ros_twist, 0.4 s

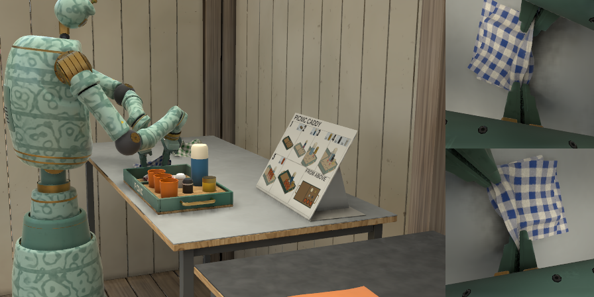R 434 -61 31, -11 42 -90, 3 91 42, 3. L 343 -77 31, 18 43 -89, 10 -90 -41, 2. Base. Camera -256 -2447 556, 36 91 -19, 93 -37 0

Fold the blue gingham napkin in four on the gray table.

right_twist: {linear: {x: 0.000, y: -0.036, z: 0.010}, angular: {x: -0.19, y: 0.01, z: 0.02}}
right_gripper: {position: 0.033}
left_twist: {linear: {x: -0.001, y: -0.026, z: 0.010}, angular: {x: -0.17, y: 0.01, z: -0.04}}
left_gripper: {position: 0.033}
cmd_vel: {linear: {x: 0.000, y: 0.000}, angular: {z: 0.000}}
